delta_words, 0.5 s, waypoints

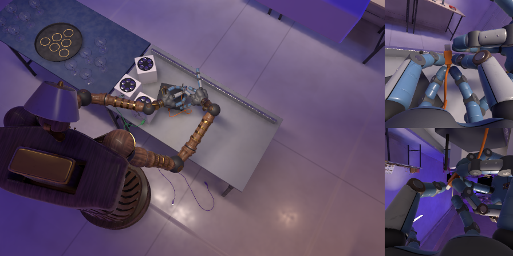R 63 1833 980, -56 39 73, -76 -60 -26, 23, tips 0 -22 179, 147 1 157, 0 21 179, -145 0 159. L 40 1878 973, 83 17 54, 33 -92 -22, 16, tips 0 20 178, 20 -3 178, -1 -15 175, -14 0 175. Base. Camera 2877, 5 93 35, 100 -5 0

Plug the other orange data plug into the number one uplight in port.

R right 14 up 9 near 18 tipaway 0 close 1t500501500i500500500m500500500r498500498 L right 0 close 15t500495497i491503495m500501500r502500499
